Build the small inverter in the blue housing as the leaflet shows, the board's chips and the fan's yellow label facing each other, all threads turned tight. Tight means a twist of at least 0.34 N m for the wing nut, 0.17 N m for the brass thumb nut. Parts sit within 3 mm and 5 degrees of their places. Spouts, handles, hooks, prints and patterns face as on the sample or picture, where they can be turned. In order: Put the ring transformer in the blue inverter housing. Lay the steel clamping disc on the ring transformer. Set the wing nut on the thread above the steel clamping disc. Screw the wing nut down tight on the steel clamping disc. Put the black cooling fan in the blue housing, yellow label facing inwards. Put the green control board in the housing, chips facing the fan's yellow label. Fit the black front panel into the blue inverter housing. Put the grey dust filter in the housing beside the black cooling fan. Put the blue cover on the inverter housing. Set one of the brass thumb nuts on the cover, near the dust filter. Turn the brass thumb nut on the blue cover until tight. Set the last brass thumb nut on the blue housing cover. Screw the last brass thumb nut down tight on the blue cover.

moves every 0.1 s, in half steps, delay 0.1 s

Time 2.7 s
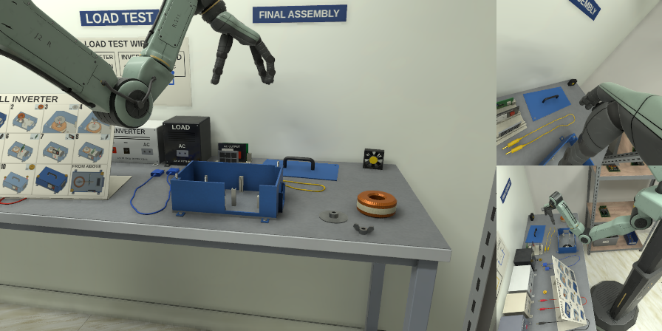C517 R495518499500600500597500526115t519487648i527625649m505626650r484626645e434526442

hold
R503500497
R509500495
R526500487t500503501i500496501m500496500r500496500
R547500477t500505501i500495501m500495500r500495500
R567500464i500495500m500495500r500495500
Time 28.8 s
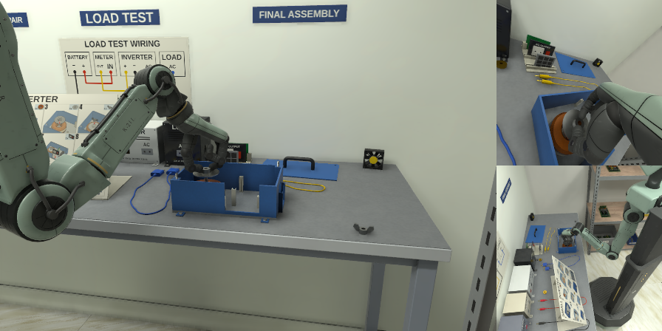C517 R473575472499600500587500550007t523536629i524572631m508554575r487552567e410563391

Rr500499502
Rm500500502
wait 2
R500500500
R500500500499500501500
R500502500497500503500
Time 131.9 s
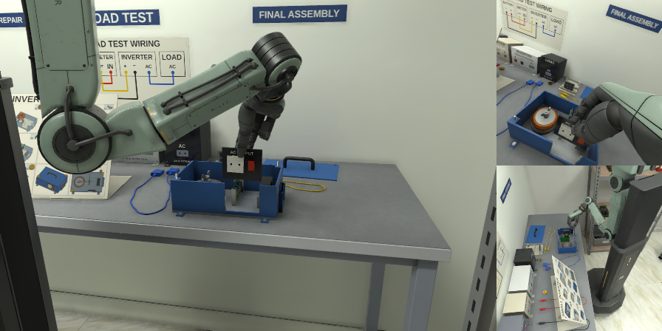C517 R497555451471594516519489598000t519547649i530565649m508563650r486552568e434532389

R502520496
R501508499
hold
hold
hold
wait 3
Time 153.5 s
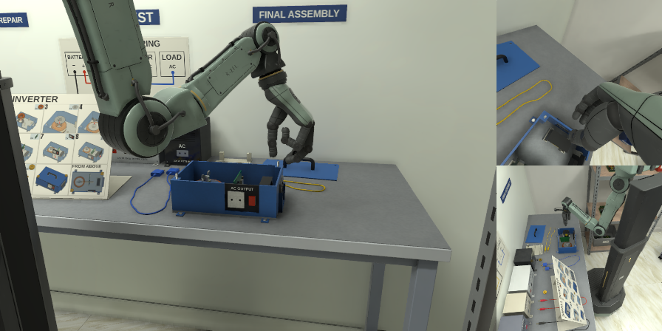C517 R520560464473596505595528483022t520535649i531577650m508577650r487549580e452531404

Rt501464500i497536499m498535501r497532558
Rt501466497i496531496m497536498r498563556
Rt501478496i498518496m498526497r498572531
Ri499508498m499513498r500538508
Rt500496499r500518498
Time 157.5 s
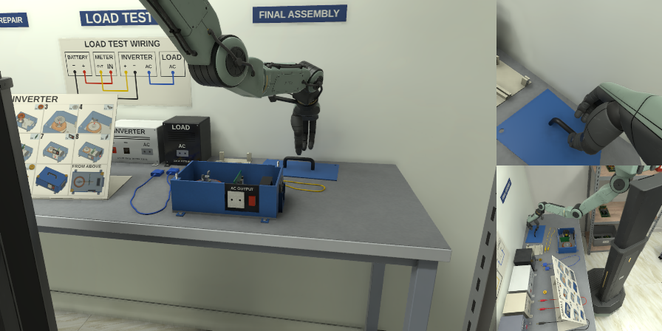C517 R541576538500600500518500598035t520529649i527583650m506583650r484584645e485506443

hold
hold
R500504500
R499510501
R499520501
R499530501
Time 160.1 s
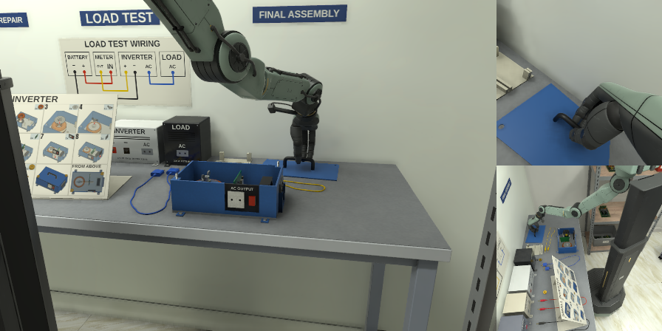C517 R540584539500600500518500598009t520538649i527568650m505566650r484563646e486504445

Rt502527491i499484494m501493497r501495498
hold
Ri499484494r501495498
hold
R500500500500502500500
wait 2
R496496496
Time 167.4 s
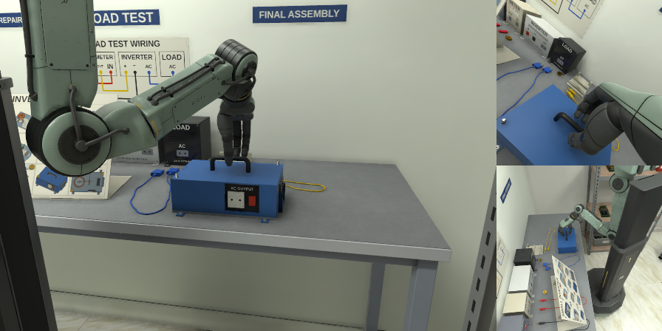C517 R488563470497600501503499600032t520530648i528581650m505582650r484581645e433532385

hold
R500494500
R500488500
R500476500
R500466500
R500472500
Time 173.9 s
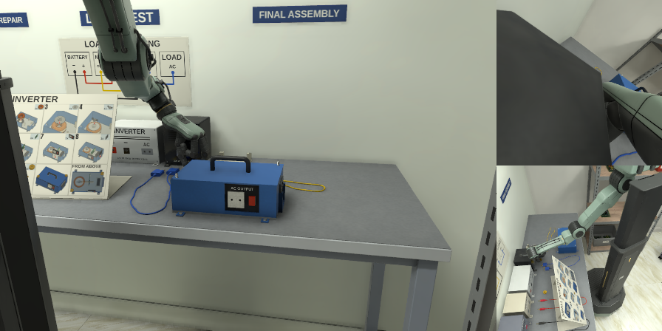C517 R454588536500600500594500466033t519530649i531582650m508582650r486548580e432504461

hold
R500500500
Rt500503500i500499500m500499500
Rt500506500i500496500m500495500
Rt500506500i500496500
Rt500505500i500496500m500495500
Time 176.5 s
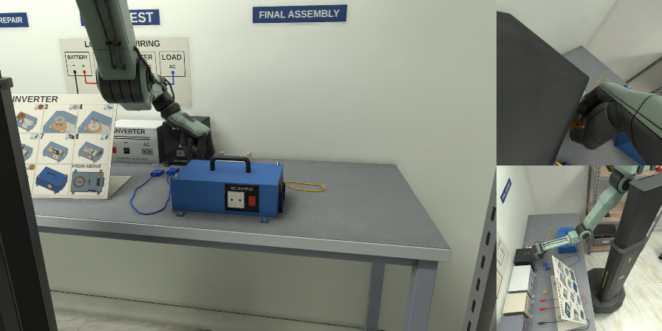C517 R459584531500600500599500487017t519539649i531575650m508575650r486552568e435516446

R536470468500464500500
R536470468500462500500
R537470469500462500500
R535472471500462497500
R534472472500462497500
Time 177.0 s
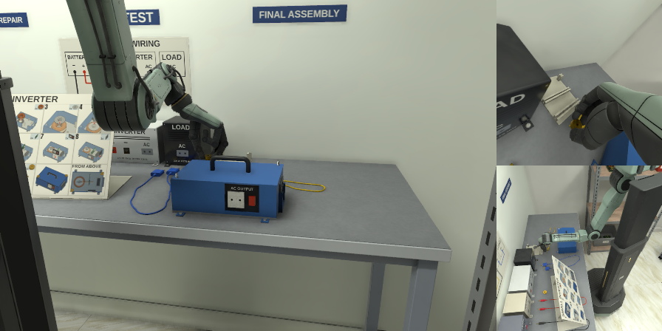C517 R469576523499600500598501522017t519539649i531574649m508575650r486552567e440526426

R535470471500464500500
R535470471500464500500
R535470471500462500500
R534470469500462500500
R534472469500464500500
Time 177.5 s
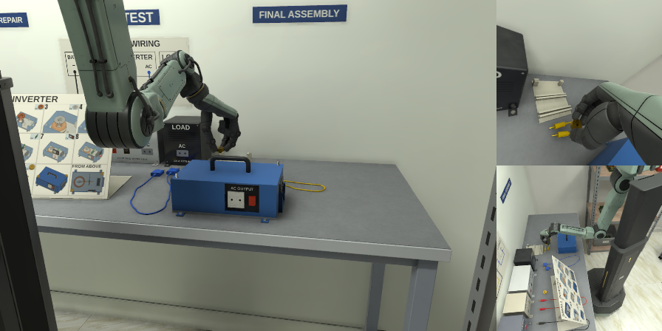C517 R479568515500600500583500556017t519539649i531574649m508575650r486552567e443530411

R535476471500464500500
R535480471500462500500
R537488469500462500500
R535494471500462500500t503513497
R534498469499464499500
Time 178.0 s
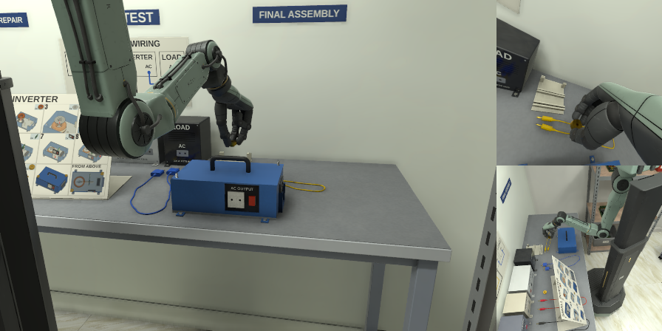C517 R489561506500600500558500582017t519539649i531574649m508575650r486552567e445531403

R535498471499464499500
R535500471500462500500
R535500471500462500500
R537500469500464500500
R537500469500464500500
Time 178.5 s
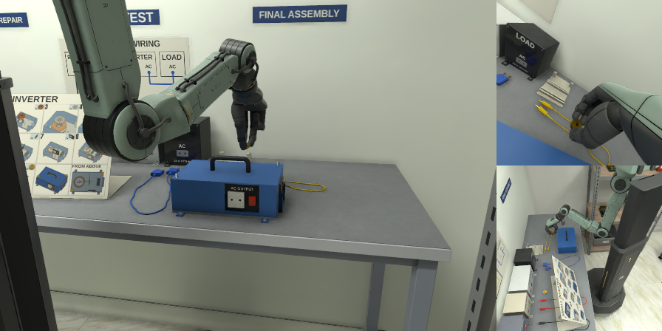C517 R498561498500600500524500597017t520539649i531575649m508575650r486552567e448531402

R535500471500462500500
R535500471499462499500
R535500471497464500500
R535500471499464501500
R535500471500462500500t500513496
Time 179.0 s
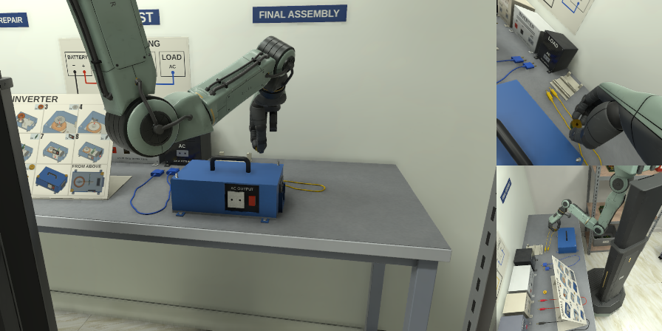C517 R508561490500600500489500599017t520539649i531575649m508575650r486552567e456530405

R535500471500462500500
R533502473499466501500
R528504477497472500500
R521506484499478499500
R512508489500486500500
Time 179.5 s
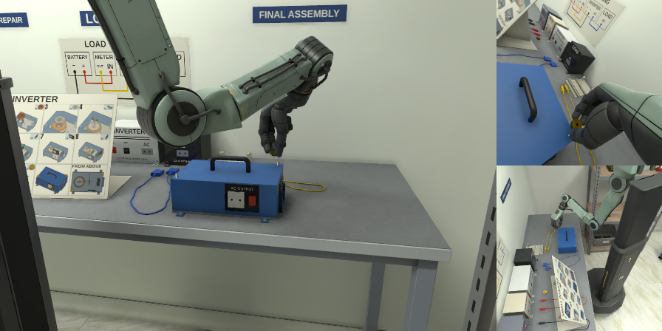C517 R518562482500600500456500590017t519539649i531575649m508575650r486552567e467527410

R506506495
hold
R500500500499500499500
R500500500
hold
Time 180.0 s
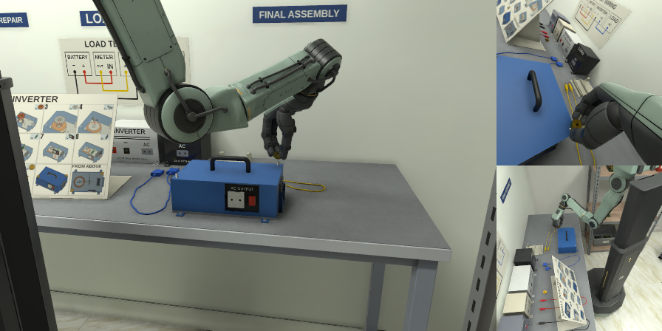C517 R519563481500600500450500587017t519539649i531575649m508575650r486552567e469526410

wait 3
R500502500
Re499488499
Re497478497
Re496474498
R499502499e494472497
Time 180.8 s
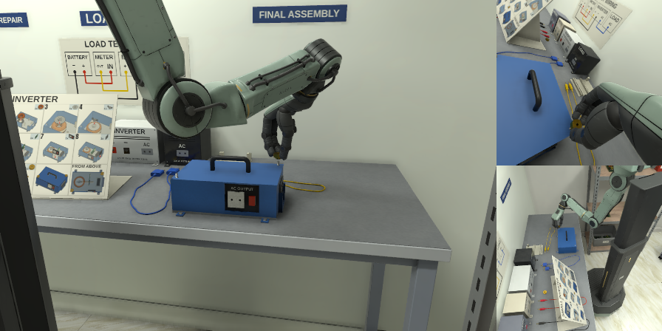C517 R520563481500600500450500587017t519539649i531575649m508575650r486552567e469524410

Rt502513496e494468497
Re496464498
Re497462497
Re497462497
Re499464499
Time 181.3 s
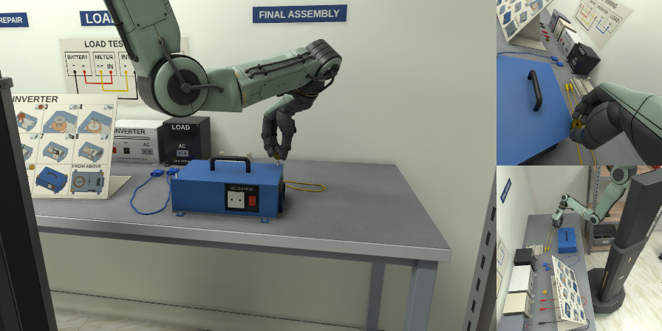C517 R519564480500600500450500587017t520539649i531575649m508575650r486552567e468514409

R500498500e499468499
Re500474500
Re500480500
hold
Re500492500
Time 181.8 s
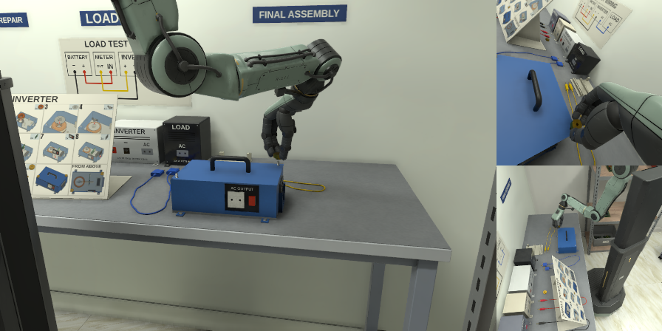C517 R519563481500600500450500587017t520539649i531575649m508575650r486552567e467506409

hold
hold
hold
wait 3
R500500500499500501500
R501502501
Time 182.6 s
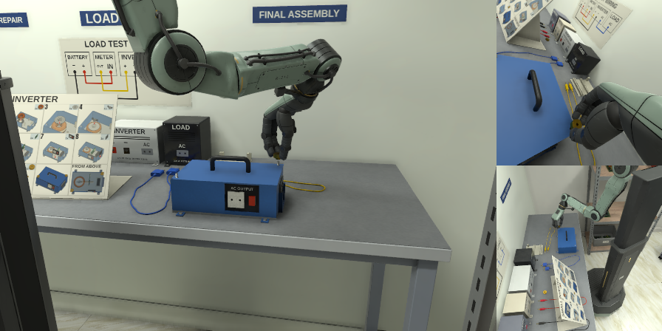C517 R519563481500600500450500587017t520539649i531575649m508575650r486552567e467505409

R500504503499500501500
R500508503
R500510500
R500510500
R500510500
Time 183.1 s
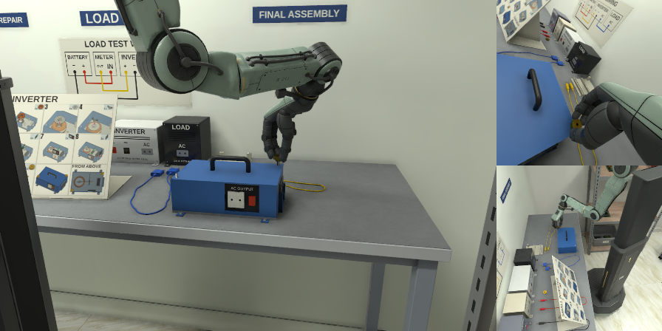C517 R520565481499600499450501587017t520539649i531575649m508575650r486552567e468505410

R500510500
R500508500
R500506500
R500500500
hold
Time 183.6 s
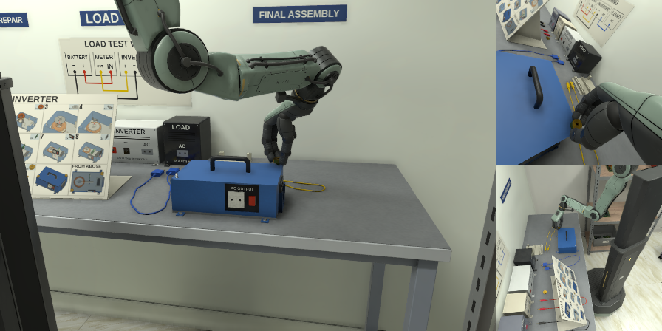C517 R520567481499600499450500587017t520539649i531574649m508574649r486552567e468505410

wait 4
Rt501507498i499497499m500497499
Rt500501500i500500501m500499500
Rt500499500i500501500m500501500
hold
Rt500499500i500501500m500501500
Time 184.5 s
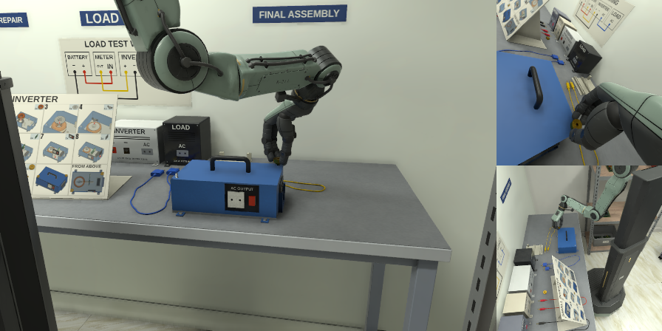C517 R520567481499600499450500587020t520537649i531576650m508576650r486552567e468505410

Ri500502500m500501500
Rt500496500i500505500m500505500
Rm500505500
Rt500496500i500502500m500503500r500499502
Rr500499506
R499500501r500499506
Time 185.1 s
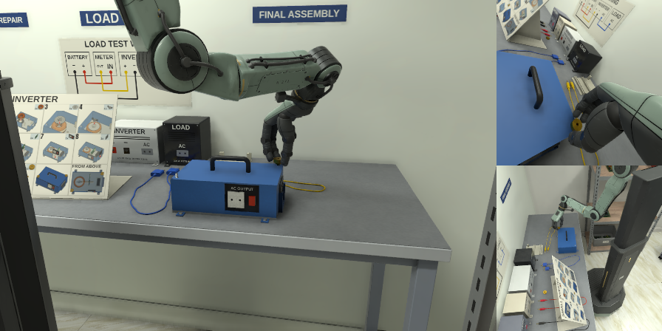C517 R520567481499600499450500587029t519532649i531580649m508581650r486551569e468505410

R494500503r500499507
R493500507r500499506
R492500512501500499500r500498505
R487498512r500499503
R480498505
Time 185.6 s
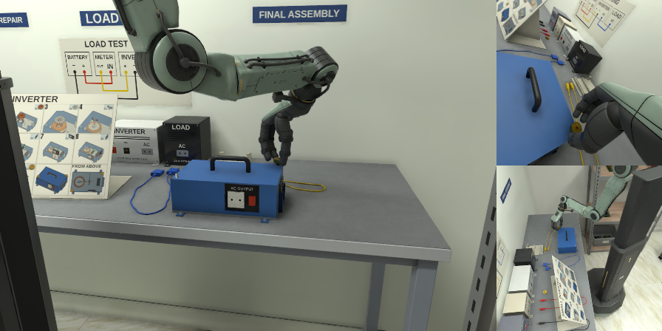C517 R518567483500600499451500587033t519529649i531580649m508581650r487549579e468505410

R476500503t501505499
R474502510t501507498
R479502519t501509498
R489500526t500511498
R501500528t497510498
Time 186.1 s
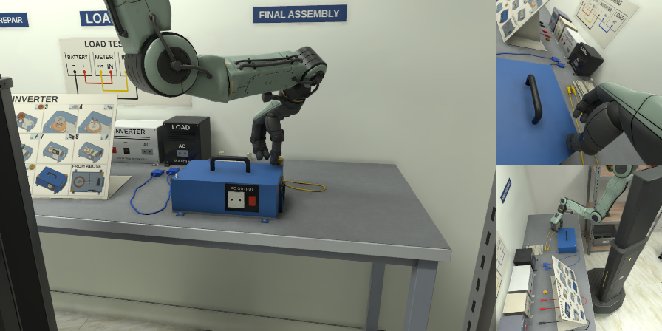C517 R512567485500600499451501587033t523528649i531580649m508581650r487549580e464506409

R513500526
R523500520t492505499
R528498510t492499500
R527498500t493495501
R522502488t496492502
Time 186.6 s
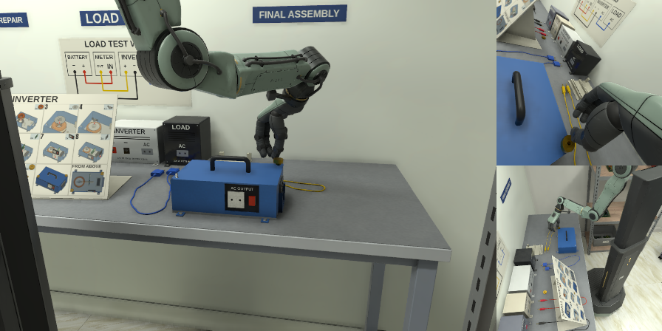C517 R516567490500600500451500587020t519541646i531580649m508581650r487549580e468504413

R518502481t498490503
R510502475t500489503
R499502472t502489502
R489504473t506489502
R481502479t508494501
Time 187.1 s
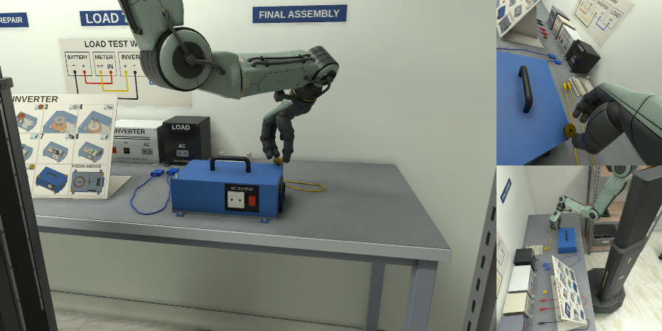C517 R519567485500600500450500587031t512530648i531580649m508581650r487549580e469504412

R475502487t509498501
R475502499t507502500
R475502509t505504500
R482502516t503507500
R490500522t501508499
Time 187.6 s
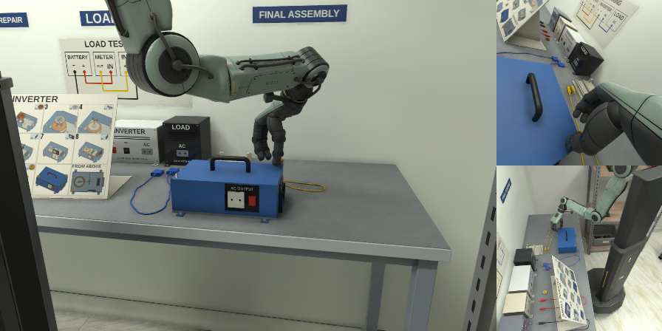C517 R513567484500600499451500587037t523524650i531580649m508581650r487549580e464506409

R500500524t499509499
R511500525t496508499
R522500521t493506499
R529500511t490502499
R530500500t490497500
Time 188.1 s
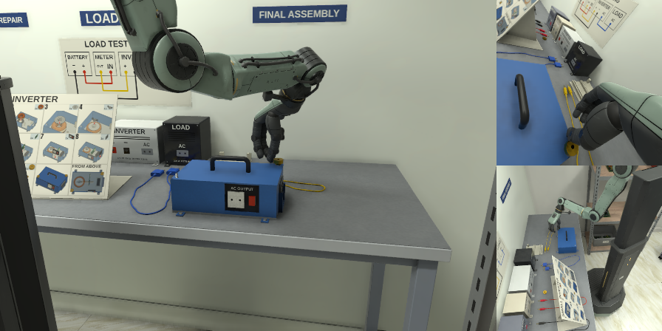C517 R514567490500600499451500587023t526539648i531580649m508581650r487549580e466505412

R527502489t491493501
R521502478t494489502
R511502474t498487502
R501502472t501487502
R489502473t505489502
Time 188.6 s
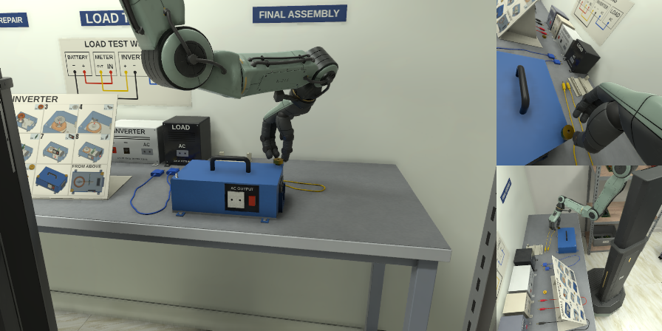C517 R520567487500600500450500587027t511534647i531580649m508581650r487549580e470504413

R489502475t507494501
R500504479t508498501
R506502486t506501500
Rt502505500
hold
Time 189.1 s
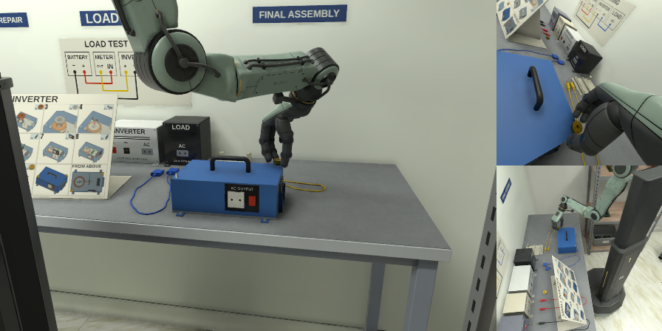C517 R519568481500600500451500587035t520526649i531580649m508581650r487549580e467505410

Rt499504499
hold
R497498503t499501500
R494498511
R488498511
